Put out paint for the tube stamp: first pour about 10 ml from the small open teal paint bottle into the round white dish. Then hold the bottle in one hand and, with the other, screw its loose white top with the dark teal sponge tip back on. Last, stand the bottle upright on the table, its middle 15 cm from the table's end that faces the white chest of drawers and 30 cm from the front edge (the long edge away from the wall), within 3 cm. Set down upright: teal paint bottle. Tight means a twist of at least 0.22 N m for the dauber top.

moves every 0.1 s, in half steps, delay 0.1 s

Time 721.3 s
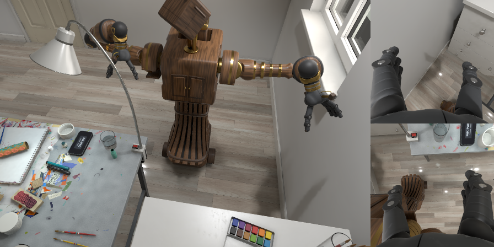C549 R421714516494595471401498514126t500425645i523574647m500574647r477574647e370701584 L650702426538577448410517459126t500576645i523426647m500426647r477426647e658707519

hold
Ri500503499r500503499
Ri500511495r500511495
Ri500517491r500517491
Ri500519489r500519489
Ri500514491r500514491
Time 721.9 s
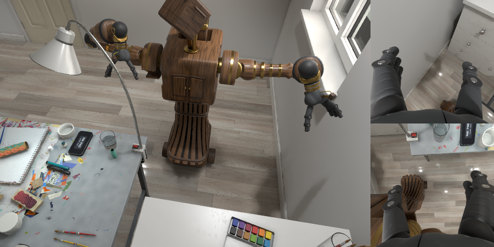C549 R421714516494595471401498514126t500425645i523585641m500574647r477585641e370701584 L650702426538577448410517459126t500576645i523426647m500426647r477426647e658707519

Ri500512491r500512491
Ri500509493r500509493
hold
Ri500504497r500504497
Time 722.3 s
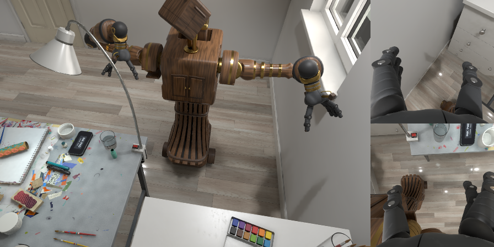C549 R421714516494595471401499514126t500424645i523600631m500574647r477600631e370701584 L650702426538577448410517459126t500576645i523426647m500426647r477426647e658707519

Li500498499r500498499
Li500490495r500490495
Li500486493r500486493
Li500480489r500480489
Li500484491r500484491
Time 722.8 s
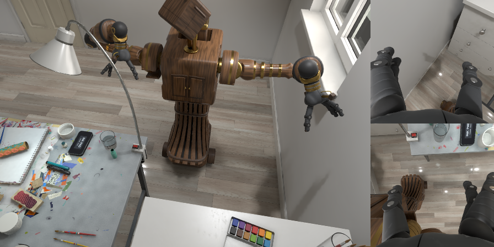C549 R421714516494595471401499514126t500424645i523603629m500574647r477603629e370701584 L650702426538577448410517459126t500576645i523416642m500426647r477416642e658707519

Li500487491r500487491
Li500491492r500491492
hold
Rt500501500m500499500
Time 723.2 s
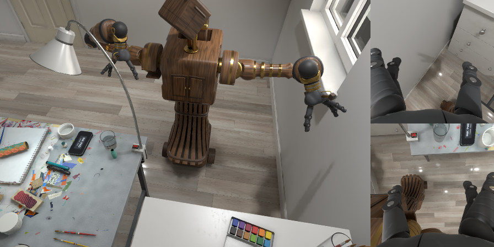C549 R421714516494595471401499514126t500424645i523603629m500574647r477603629e370701584 L650702426538577448410517459126t500576645i523400632m500426647r477400632e658707519

R498506492500498500500t500509500m500491500
R494514475502492501500t500512500m500488500 Li500499500r500499500
R487526449502486504500t500511500m500489500
R482538432502482504500t500509499m500490499e480532438
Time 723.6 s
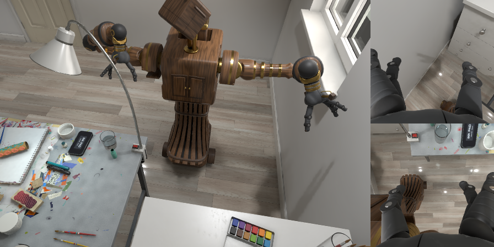C549 R421716512495596471401498510113t500433646i523603629m500564647r477603629e368704579 L650702426538577448410517459126t500576645i523397628m500426647r477397628e658707519

R482546420501478503500t500507499m500489499e475558413
R478554408499474502500t500506500m500489500e483554430
R477556410496476502500t500506500m500488500e494520475 Le500502500
R480552419494478501500t500507500m500487500e506468520
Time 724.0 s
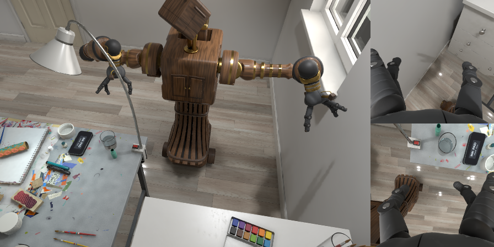C549 R416727494499596472400497492092t500441645i523603629m500552647r477603629e364712565 L650702426538577448410517459126t500576645i523397629m500426647r477397629e658708518

R479548425492478502500t500508500m500488500e512430536 Le501498503
R477548424490478501500t500509500m500488500e515418521
R475552420491478499500t500509500m500495500
R474556417490476496500t500509500m500495500
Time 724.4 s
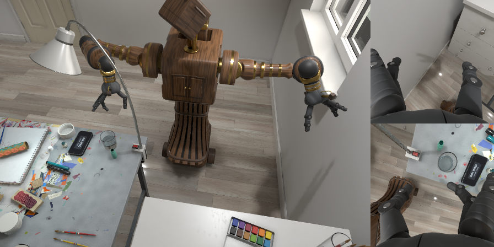C549 R412739477504595468403496476071t500449645i523603629m500538647r477603629e366700569 L650702427538577448410517459126t500576645i523397629m500426647r477397629e658707519

R476556418492474495500t500509500m500496500
R475558420490474494500t500509500
R477562421490474494500t500509500m500498500
R480566428491474492500t500503499m500493499
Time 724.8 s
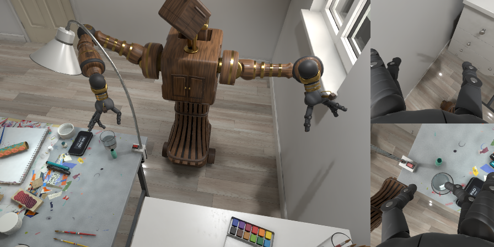C549 R407752460515592464409498458057t500458645i523603629m500534647r477603629e372681562 L650702426538577448410517459126t500576645i523397629m500426647r477397629e658707519

R480568435493476493500t500511498i500496503m500480495r500496503
R500510496501498498500t500501500i500500499m500499500r500500499 L491500492
Rt500511498i500498502m500491498r500498502
Rt500519496i500496504m500485495r500496504
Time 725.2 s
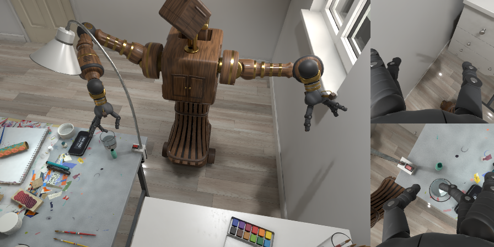C549 R407755458517592465411499454041t500465645i523600631m500524645r477600631e374676557 L650702427538577448410517459126t500576645i523398629m500426647r477398629e658707519

R496502495t500524493i500494505m500474489r500494505
Ri500494505m500479491r500494505
R503504499t500510497i500494505m500490496r500494505
R508508503i500493505m500499501r500493505
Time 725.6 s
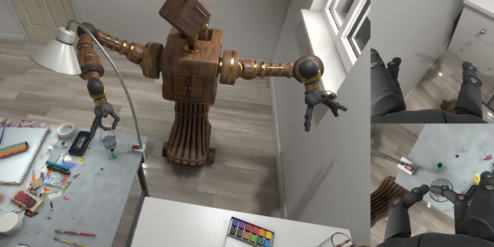C549 R407755458517592465411499454000t500486639i523596635m500502636r477596635e374676557 L650702427538577448410517459126t500576645i523398629m500426647r477398629e658707519

R511508505t500501500m500501502
R512502508i500495503r500495503 L502500501
Ri500495503r500495503
Rt500500501i500495503m500499500r500495503
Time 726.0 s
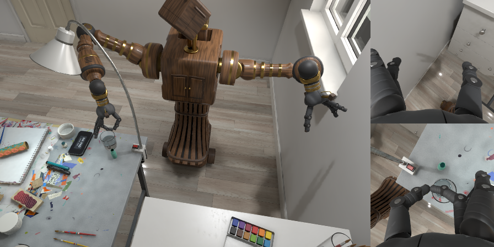C549 R409756459517592465411499454000t500487639i523588640m500503638r477588640e374676557 L650702426538577448410517459126t500576645i523398629m500426647r477398629e658707519

Rt500501500i500495503r500495503
R500500500
Rt500487505i500517487m500524509r500517487
Rt500479505m500531508
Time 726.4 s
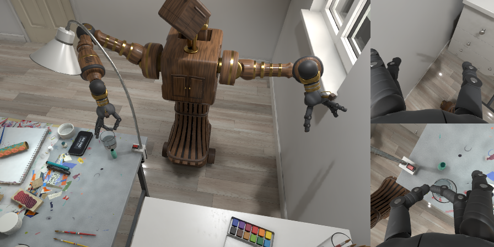C549 R409756459517592465411499454000t500486640i523584643m500503638r477584643e374676557 L650702426538577448410517459126t500576645i523398629m500426647r477398629e658707519

hold
hold
Ri500503498r500503498
hold
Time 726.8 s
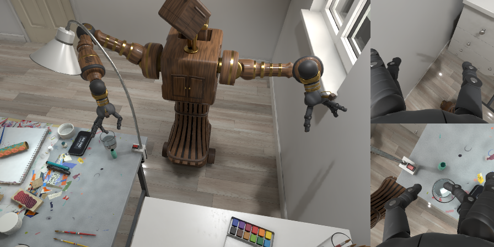C549 R409756459517592465411499454047t500467645i523602630m500532646r477602630e374676557 L650702426538577448410517459126t500576645i523398629m500426647r477398629e658706519

hold
hold
R497500501
R496498502
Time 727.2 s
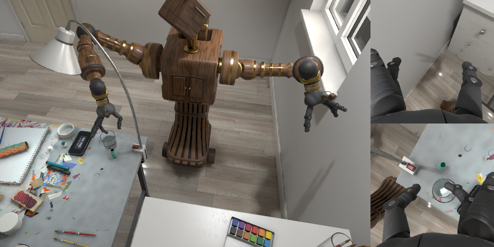C549 R409756459517592465411499454050t500465645i523603629m500533646r477603629e374676557 L650702426538577448410517459126t500576645i523398629m500426647r477398629e658706519

R495498504498500499500
R492498505
R492500505498498499500
R493500503498498499500
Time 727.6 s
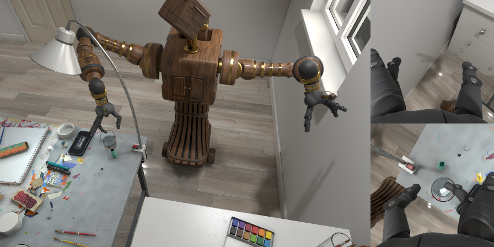C549 R408756460518592464411499454050t500465645i523603629m500533646r477603629e371682559 L650702426538577448410517459126t500576645i523398629m500426647r477398629e658706520

R493500503498500499500
R493500503497500498500
R492502502
R493504500498498499500
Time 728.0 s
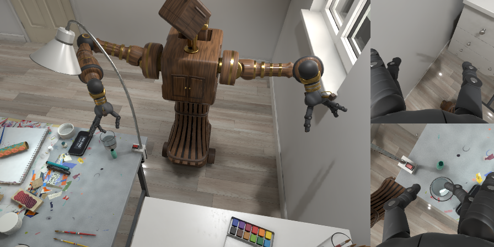C549 R407756460520590462412500453050t500465645i523603629m500533646r477603629e367694562 L650702426538577448410517459126t500576645i523398629m500426647r477398629e658706520

R494504498498498499500
R498502496497500498500e487594501
R499504494497500498500e489606495
R499506494496500500500e496590488 Le500508496
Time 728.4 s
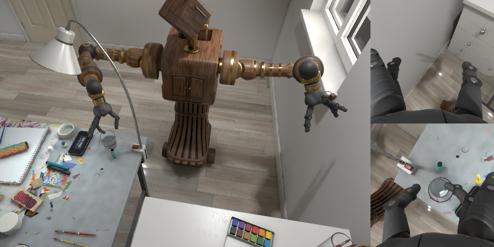C549 R406757459522589460412500453050t500465645i523603629m500533646r477603629e364709563 L650702426538577448410517459126t500576645i523398629m500426647r477398629e658707519

R503506492497500501500e501582484
R506504490497498498500e504582479 Le500500500
R508502488497500498500e509578475
R508502488e512576470 Le501500503
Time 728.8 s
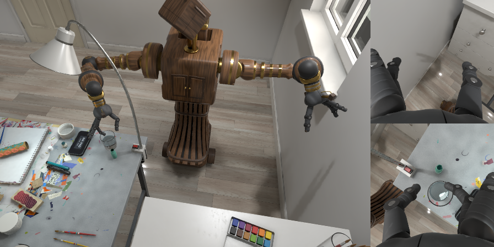C549 R406758457523588458412500452050t500465645i523603629m500533646r477603629e364728560 L650702426538577448410517459126t500576645i523398629m500426647r477398629e658708518

R509502486497500501500e514572466 Le500512493
R512502484497500498500e517564466 Le500506496
R514500485
R513498487498500499500
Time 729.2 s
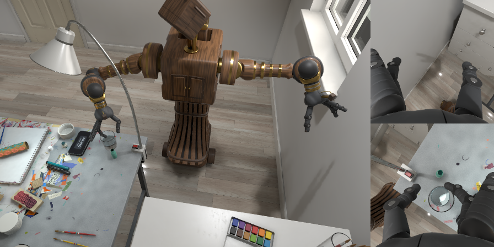C549 R409759454524587456412500452050t500465645i523603629m500533646r477603629e367744553 L650702426538577448410517459126t500576645i523398629m500426647r477398629e658708519

R512498489
R512498489498500499500
R512498489
R511498490
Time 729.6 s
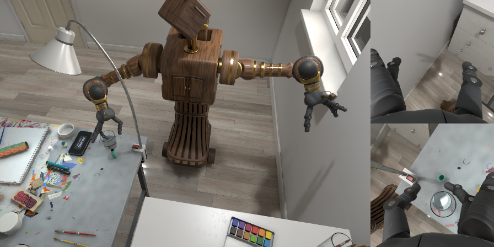C549 R411758451524586455412500452050t500465645i523603629m500533646r477603629e372754545 L650702426538577449410517459126t500576645i523398629m500426647r477398629e658707519

R509496494498500499500
R506498494
hold
hold
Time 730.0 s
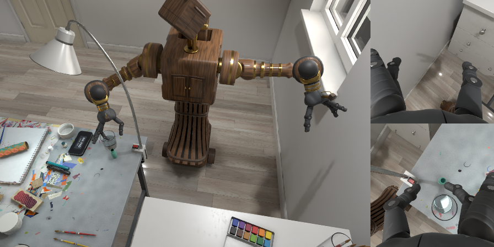C549 R413758450525586455412500452050t500465645i523603629m500533646r477603629e375759541 L650702426538577448410517459126t500576645i523398629m500426647r477398629e658707519

R500498500
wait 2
R493518493502498501500
R484538488505494503500
R477552483507492504500
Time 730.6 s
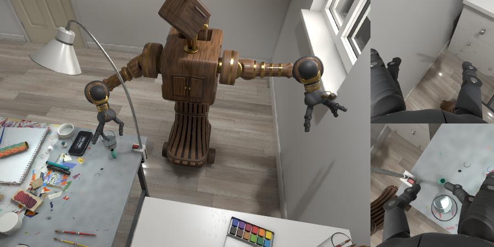C549 R412759449525586455412500452050t500465645i523603629m500533646r477603629e376761540 L650702426538577448410517459126t500576645i523398629m500426647r477398629e658707519

R474558481507492504500
R475560479507492504500
R481558481507494504500
R491552485
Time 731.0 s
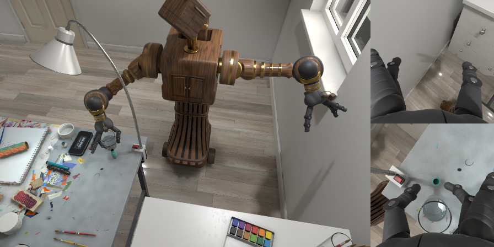C549 R407772445525589461416500446050t500465645i523603629m500533646r477603629e382769537 L650702426538577448410517459126t500576645i523398629m500426647r477398629e658707519

R499546490501498503500
R504540493
R503532495
R502518497
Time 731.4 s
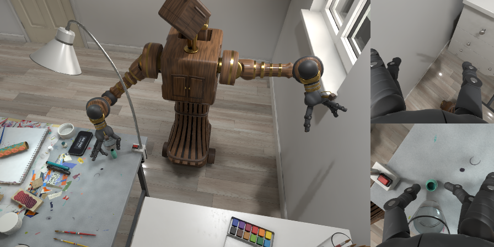C549 R407782442524590463417500444050t500465645i523603629m500533646r477603629e387775536 L650702426538577448410517459126t500576645i523398629m500426647r477398629e658707519

hold
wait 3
Rt500504500m500497500
Rt500505500m500496501
Rt500505500
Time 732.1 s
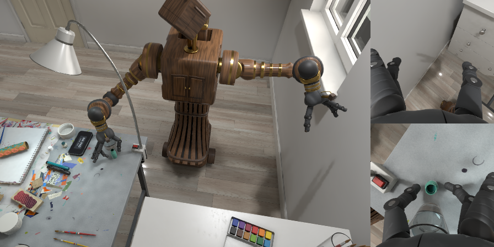C549 R407785442524590463417500445049t500466645i523603629m500533646r477603629e388777536 L650702426538577448410517459126t500576645i523398629m500426647r477398629e658707519

Rt500505500m500496500
Rt500505500m500495500
Rt500505500m500494500
Rt500505500m500495500
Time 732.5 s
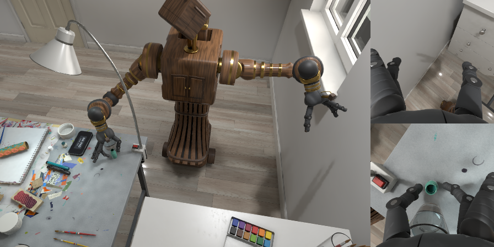C549 R407785442524590463417500445039t500471645i523603629m500528647r477603629e388777536 L650702426538577448410517459126t500576645i523398629m500426647r477398629e658707519

Rt500505500m500495500
Rt500505500m500495500
Rt500505500m500495500
Rt500505500m500495500
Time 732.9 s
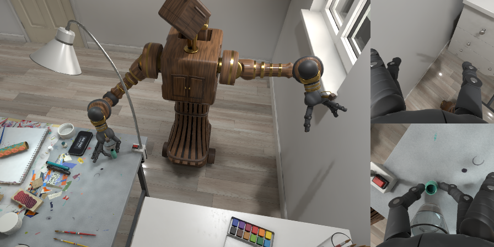C549 R407785442524590463417500445028t500477645i523603629m500522647r477603629e388777536 L650702426538577448410517459126t500576645i523398629m500426647r477398629e658707519

Rt500502500m500498500
Rt500505498i500499501m500491497r500499501
Rt500511496i500496504m500482493r500496504
Rt500516494i500493506m500475489r500493506
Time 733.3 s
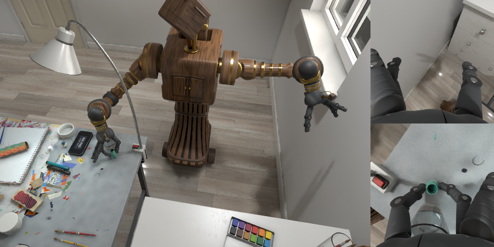C549 R407785442524590463417500445023t500479645i523603629m500520647r477603629e388777536 L650702426538577448410517459126t500576645i523398629m500426647r477398629e658707519

Rt500515494i500492506r500492506
Rt500516494i500493505m500476490r500493505
Ri500494505r500494505
Ri500493504r500493504
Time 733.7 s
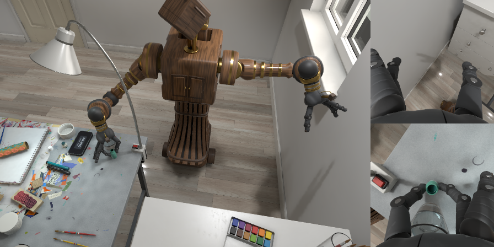C549 R407785442524590463417500445021t500480645i523594636m500518646r477594636e388777536 L650702426538577448410517459126t500576645i523398629m500426647r477398629e658707519

Ri500493504r500493504
R500492500i500493504r500493504e500492500 L499492502e500500496
R500478500i500493504r500493504e500478500 L499478502e500486496
R499462502i500493504r500493504e500464500 L500462500e500452507
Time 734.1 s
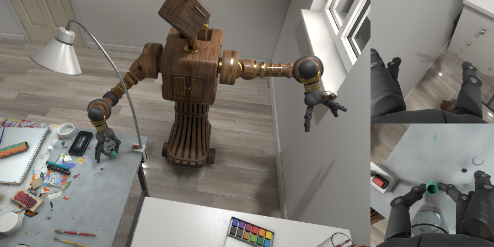C549 R407784442524590463417500445021t500480645i523587641m500518646r477587641e388776536 L650701426538577448410517459126t500576645i523398629m500426647r477398629e658707519

R499450502e499456497 L502450501e499414528
R499444502e499454494 L499444502e496398536
R499452502i500497501r500497501e499458497 L499450502e496430517
R500462500e500460500 L500460500e501464498
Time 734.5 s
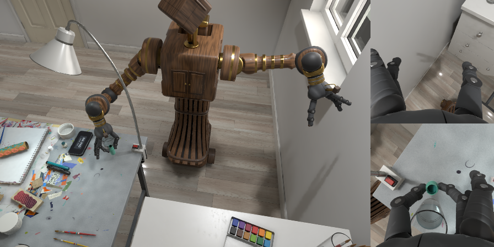C549 R407774442524590463417500445021t500480645i523580644m500518646r477580644e388767536 L650691426538577449410517459126t500576645i523398629m500426647r477398629e657690524

R503462499e500462500 L502462497e501464498
R503458499e501460498 L501460498e500458500
R499458502e501460498 L499458502e501462498
R499460502e500460500 L499458502e501462498
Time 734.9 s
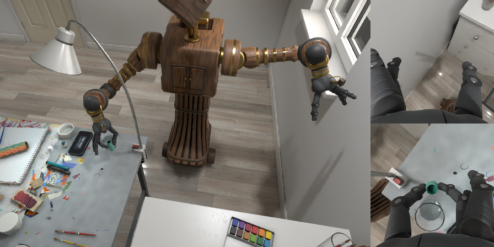C549 R407765442524590463417500445021t500480645i523578645m500518646r477578645e388758536 L650682426538577449410517459126t500576645i523398629m500426647r477398629e657681524

R500466500e501462503 L500466500e502486485
R500480500e504472505 L500480500e503536457
Le503536466
hold
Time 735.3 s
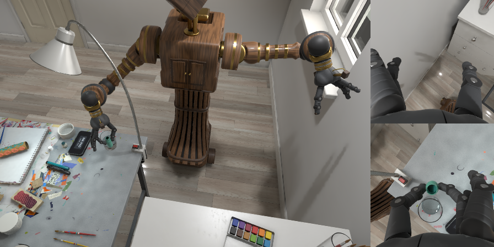C549 R407758442524590463417500445021t500480645i523578645m500518646r477578645e388750536 L650675427538577448410517459126t500576645i523398629m500426647r477398629e658680520

hold
R499496502
hold
R497496498501506498500
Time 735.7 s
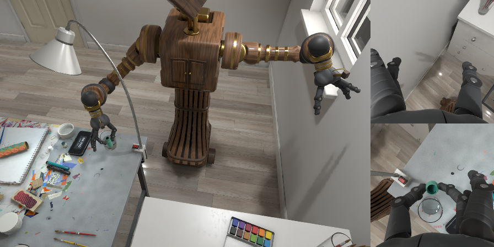C549 R407758442524590463417500445021t500480645i523578645m500518646r477578645e388750537 L650675426538577448410517459126t500576645i523398629m500426647r477398629e658681519

R488492497502514497500
R474488496504526493500
R460484496506540490500
R449482498510550488500
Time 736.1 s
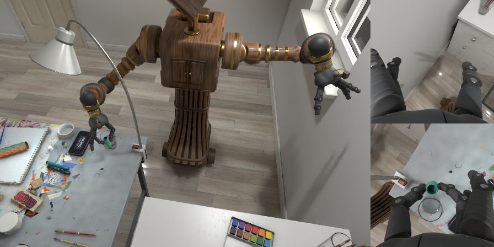C549 R404757441522590462411503454021t500480645i523578645m500518646r477578645e387748536 L650675426538577448410517459126t500576645i523398629m500426647r477398629e658681519

R444486502514556485500
R442490509516558486500
R441496515516558486500
R441502522519558486500
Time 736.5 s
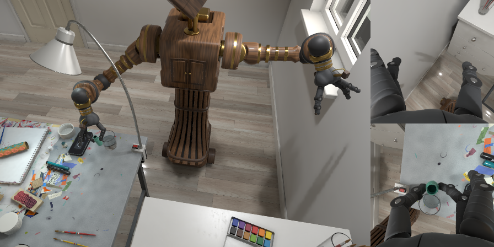C549 R392754441516592464401515494021t500480645i523578645m500518646r477578645e382743537 L650675426538577448410517459126t500576645i523398629m500426647r477398629e658681518

R441506529520558487500
R442508532519556488500
R443510535521556490500
R443510537521558490500
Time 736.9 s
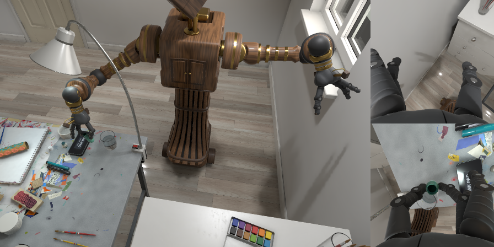C549 R379756447511595471411523539021t500480645i523578645m500518646r477578645e377736541 L650675426538577448410517459126t500576645i523398629m500426647r477398629e658681518

R443512537521558490500
R445512538520558491500
R445512538518558490500
R444512540517560492500
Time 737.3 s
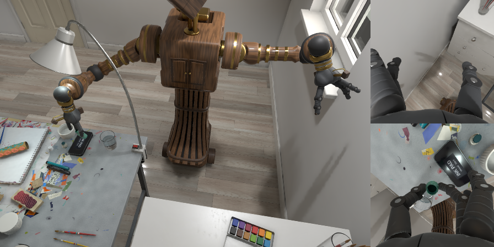C549 R366758455509598482439519577021t500480645i523578645m500518646r477578645e374731545 L650675426538577448410517459126t500576645i523398629m500426647r477398629e658681518

R443512542519560493500
R444512543517558492500
R444512543517558492500
R444514543516560494500
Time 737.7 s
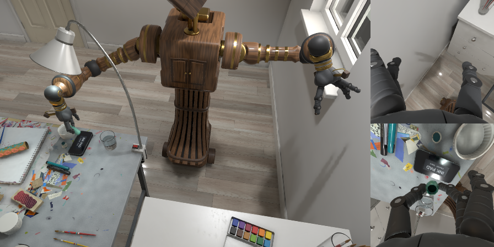C549 R353761464509599491480510597021t500480645i523578645m500518646r477578645e371726549 L650675426538577448410517459126t500576645i523398629m500426647r477398629e658681518

R446514544516560494500
R448512545516558494500
R453510541513552494500
R462510533509542496500
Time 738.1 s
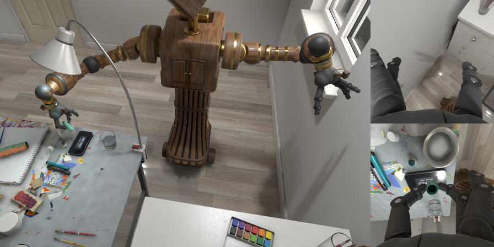C549 R341764474513599499526498597021t500480645i523578645m500518646r477578645e369722551 L650675426538577448410517459126t500576645i523398629m500426647r477398629e658681518

R473506523508530498500
R484504514506518499500
hold
hold
